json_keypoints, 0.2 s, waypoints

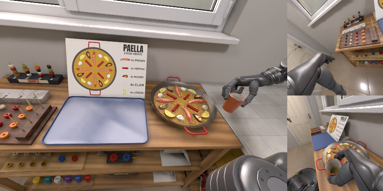R 177 -601 179, -13 65 -75, 98 19 0, 46, tips 15 12 124, 24 73 125, 6 73 125, -10 43 56, -22 42 51. L 442 399 242, 0 0 -100, -100 0 0, 96, tips 15 12 123, 21 -106 124, 4 -106 125, -13 -107 122, -28 -104 102. Base. Head -39 34. Camera 137 -57 481, 56 -52 -65, -62 -78 10
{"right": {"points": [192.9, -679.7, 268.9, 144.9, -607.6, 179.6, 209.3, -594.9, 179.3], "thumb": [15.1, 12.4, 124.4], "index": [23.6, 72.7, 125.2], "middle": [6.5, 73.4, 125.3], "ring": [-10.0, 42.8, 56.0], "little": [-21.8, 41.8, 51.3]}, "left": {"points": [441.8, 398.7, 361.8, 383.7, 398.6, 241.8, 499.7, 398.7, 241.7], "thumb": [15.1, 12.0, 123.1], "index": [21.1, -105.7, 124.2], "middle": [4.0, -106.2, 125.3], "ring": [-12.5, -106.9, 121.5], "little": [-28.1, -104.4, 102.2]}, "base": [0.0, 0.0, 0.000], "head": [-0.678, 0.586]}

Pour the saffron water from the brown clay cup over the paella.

{"right": {"points": [315.4, -688.8, 230.4, 293.3, -607.6, 141.1, 344.5, -609.8, 141.1], "thumb": [16.1, 34.6, 121.1], "index": [22.5, 62.8, 123.3], "middle": [6.1, 60.2, 121.4], "ring": [-10.1, 42.8, 55.9], "little": [-21.4, 41.9, 51.3]}, "left": {"points": [441.9, 398.6, 361.9, 383.6, 398.4, 242.1, 499.6, 398.4, 241.8]}, "base": [0.1, 0.3, 0.001], "head": [-0.675, 0.586]}
